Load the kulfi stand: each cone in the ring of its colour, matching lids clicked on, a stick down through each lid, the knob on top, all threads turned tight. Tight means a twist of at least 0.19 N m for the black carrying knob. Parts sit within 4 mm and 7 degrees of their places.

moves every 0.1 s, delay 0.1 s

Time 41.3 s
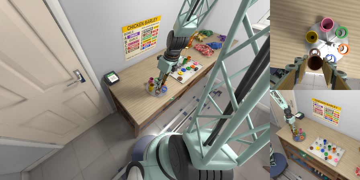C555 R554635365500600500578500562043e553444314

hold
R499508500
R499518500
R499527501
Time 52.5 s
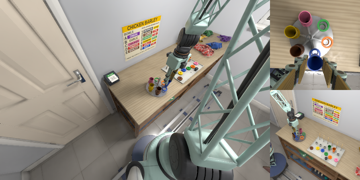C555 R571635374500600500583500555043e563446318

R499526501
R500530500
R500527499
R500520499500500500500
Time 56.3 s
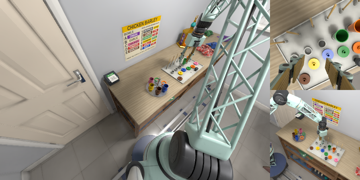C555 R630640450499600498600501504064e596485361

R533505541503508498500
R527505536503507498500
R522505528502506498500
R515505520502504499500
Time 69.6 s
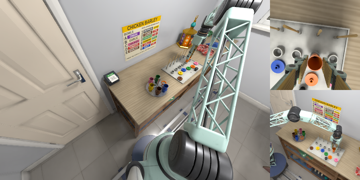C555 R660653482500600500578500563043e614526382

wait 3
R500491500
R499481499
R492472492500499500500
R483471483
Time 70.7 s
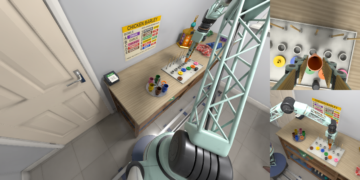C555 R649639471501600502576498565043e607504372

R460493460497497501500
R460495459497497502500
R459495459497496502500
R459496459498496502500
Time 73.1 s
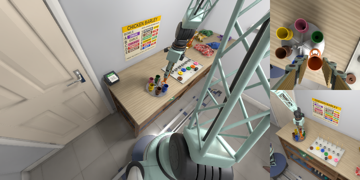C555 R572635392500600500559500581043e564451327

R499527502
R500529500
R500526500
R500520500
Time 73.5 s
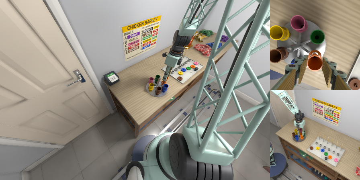C555 R572647392500600500559500581043e565457336

R500513500
R500510500
hold
hold
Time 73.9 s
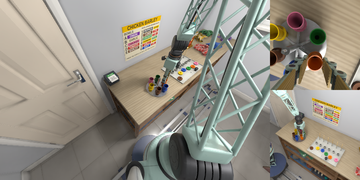C555 R572652392500600500559500581043e565461342

R500500500
hold
R500500500500500500514
hold
hold
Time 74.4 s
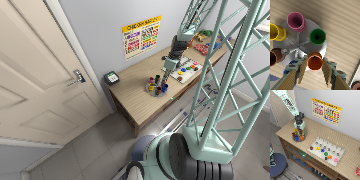C555 R572652392500600500559500581043e565461342

hold
hold
hold
hold
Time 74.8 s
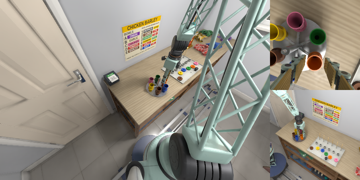C555 R572652392500600500559500581057e565461342

hold
hold
hold
R500492500
R500483500
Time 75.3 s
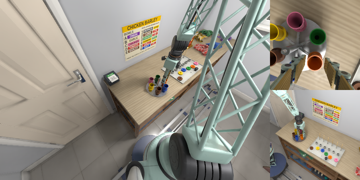C555 R572652392500600500559500581057e565461342

R500471500
R502466501
R515470507499502500500
R530482513499504500475
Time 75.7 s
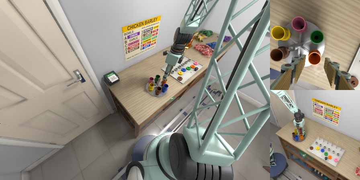C555 R573639393500600501559499580057e564455333

R540500519499506500500
R544512520500507500500
R545520521500506499500
R545523520500506499500
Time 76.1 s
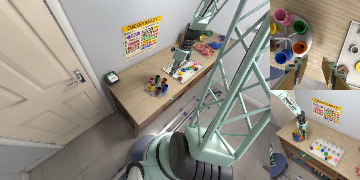C555 R589640400499600500566501575037e573457334

R544523520501507499500
R544524520501507498500
R542524518501506498500
R539524517501505498500
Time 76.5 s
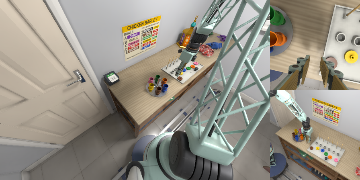C555 R608649409498600499573502568032e586467345

R533520514502505498500
R525517511502504498500
R516513507
R510510504501502498500
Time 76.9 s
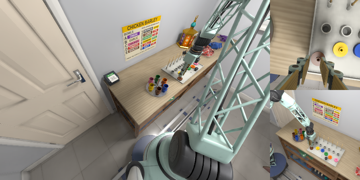C555 R620657414499600499577502564032e595476351

R504506502
hold
R500500500
hold
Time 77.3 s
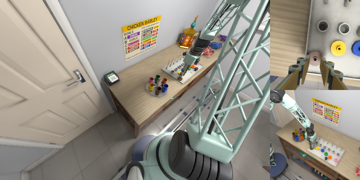C555 R622659415500600500578500562032e597478353

R500501500
R500506500
R501511500
R501515500
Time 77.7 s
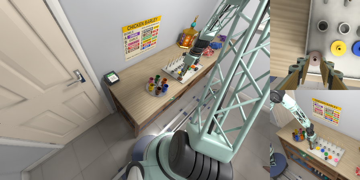C555 R622661415500600500578500562032e597478354

R500516500
R500513500
R500508500
R500503500
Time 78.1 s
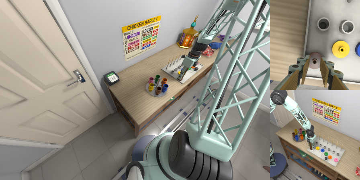C555 R622666415500600500578500562032e598482357

hold
hold
R500500500500500500475
hold
hold
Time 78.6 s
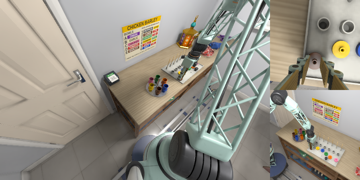C555 R622667415500600500578500562032e599482357

hold
hold
hold
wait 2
R500490499
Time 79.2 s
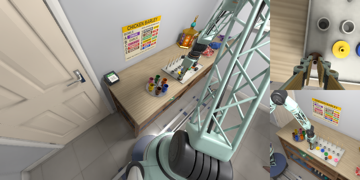C555 R622667415500600500578500562015e599483358

R498480499
R491469494
R483465488
R472465480
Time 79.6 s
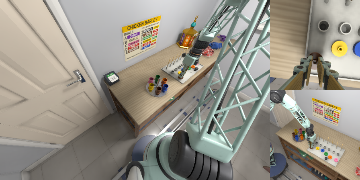C555 R621660414500600501578500562015e596477353

R463469474
R458476470
R456480468
R455485467
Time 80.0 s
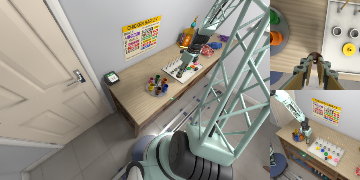C555 R609648406501600502578498562015e585463341

R454487467
R454489467
R454490467
R454491467
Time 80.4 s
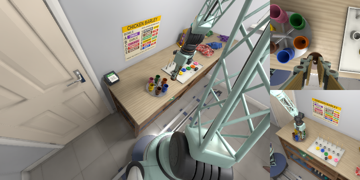C555 R587640390502600502578497562015e572454330

R453492466
R454495467
R456497469
R463502473
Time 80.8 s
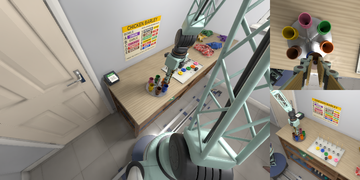C555 R568637376502600502578497562015e560447320

R470505478
R481509487
R490510493
R497507498
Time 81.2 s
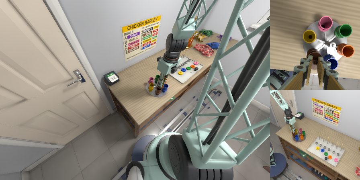C555 R555638366502600501578498562015e553446318

hold
hold
hold
R500506501
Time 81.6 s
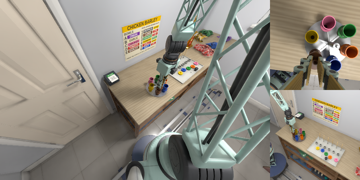C555 R554640365500600500578500562015e553447319

R500511501
R499513501
R500510500
R500508500
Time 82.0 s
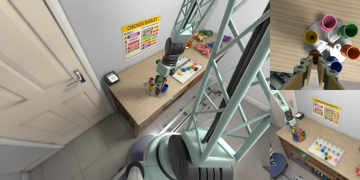C555 R554644366500600500578500562015e553449324

R500508500
R500509500
R500512500
R500514500
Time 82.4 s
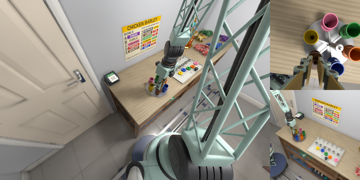C555 R554647366500600500578500562015e553451327

R500517500
R500517500
R500516500
R500512500
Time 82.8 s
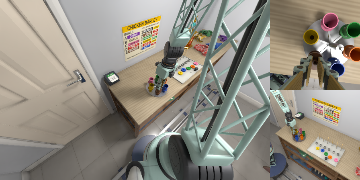C555 R554648366500600500578500562015e553452329

R500507500
R500504500
R500502500
R500501500
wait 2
R500500500500499500512
hold
R500500500500500500500
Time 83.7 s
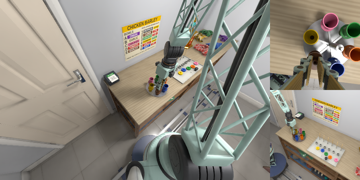C555 R554647366500600500578500563015e553451328

hold
hold
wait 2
R500493499
R502484501
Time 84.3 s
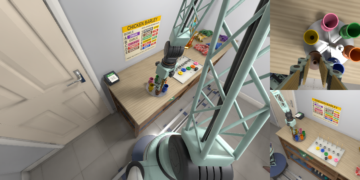C555 R554647366500600500578500563027e553451328

R510479508
R520482519
R530490529
R536498534500500500505
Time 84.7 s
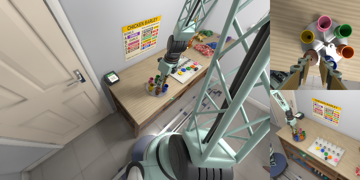C555 R558640369500600500578500563027e556448321

R539504536
R539507536
R539508536
R539510536
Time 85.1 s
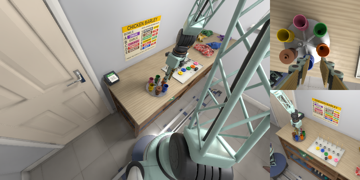C555 R572640382499600499578502563032e566452329

R539511535
R539512535
R538513535
R538513535
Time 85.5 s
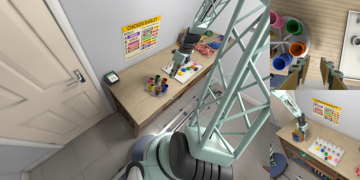C555 R590645399498600499578502563032e576460339

R538513536
R538513536
R539513536
R538514534
